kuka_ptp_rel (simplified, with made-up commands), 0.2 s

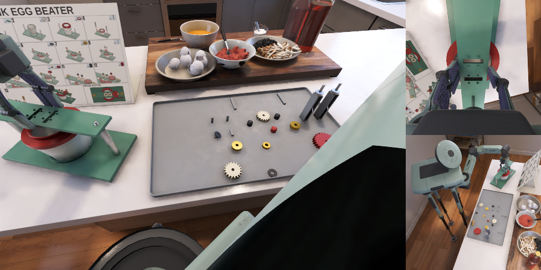R joints -60 116 70 96 61 106 -82, 679 43 147, -1 0 -100, -62 79 1, 60. Torso joints 612. Base. Head -40 50. Camera 215 -49 422, 49 -41 -77, -64 -76 0

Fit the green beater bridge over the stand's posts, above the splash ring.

PTP_REL {A1 0.05, A2 -0.13, A3 -0.15, A4 0.30, A5 0.01, A6 0.04, A7 0.62}
GRIP(50.0)
